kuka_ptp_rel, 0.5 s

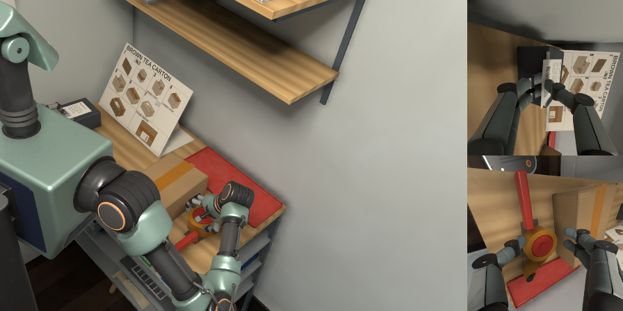R joints -7 43 120 68 -86 -51, 402 -252 143, 14 48 -86, 23 83 50, 59, tips 0 -39 145, 12 38 147, -12 38 147. L joints -5 40 79 90 -19 122, 586 474 80, 89 -13 -43, 41 -14 90, 0, tips 0 6 144, 12 -6 146, -12 -5 145. Torso joints 832. Base. Camera -374 -582 1178, 71 24 -67, 45 -88 16

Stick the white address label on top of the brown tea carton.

R: PTP_REL {A1 0.24, A2 -0.27, A3 -0.34, A4 -0.09, A5 -0.24, A6 -0.22}
R: GRIP(59.6)
L: PTP_REL {A1 -8.60, A2 10.03, A3 11.49, A4 -11.83, A5 1.28, A6 22.59}
